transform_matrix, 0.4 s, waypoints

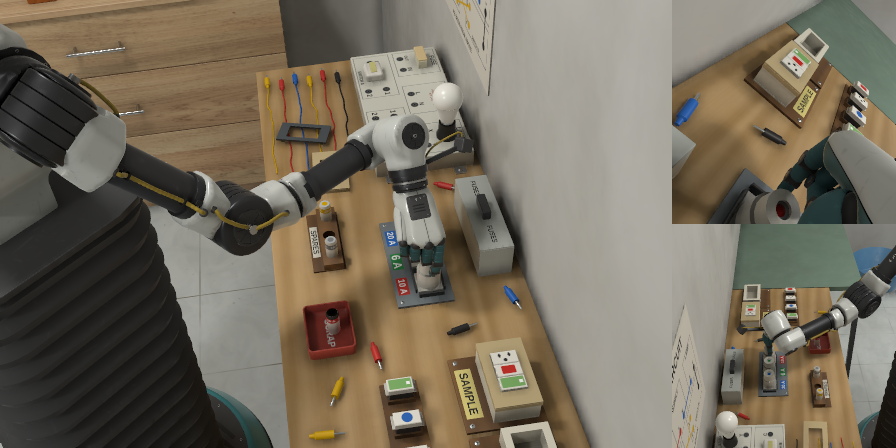R 443 -448 63, 1 0 -100, -59 -81 -1, 16, tips 15 26 125, 16 69 125, 6 45 63, -10 43 56, -22 42 51. Base. Camera -320 -1013 1093, 50 51 -70, 66 -74 -7
matrix: 0.806 -0.592 0.013 0.443 -0.592 -0.806 0.001 -0.448 0.009 -0.009 -1.000 0.063; gripper: 0.016; thumb: 0.015 0.026 0.125; index: 0.016 0.069 0.125; middle: 0.006 0.045 0.063; ring: -0.010 0.043 0.056; little: -0.022 0.042 0.051
base: 0.000 0.000 0.000

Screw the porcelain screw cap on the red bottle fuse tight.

matrix: 0.542 -0.840 0.002 0.442 -0.840 -0.542 -0.002 -0.448 0.003 0.000 -1.000 0.063; gripper: 0.001; thumb: 0.017 0.042 0.120; index: 0.018 0.052 0.121; ring: -0.010 0.044 0.055; little: -0.021 0.041 0.052
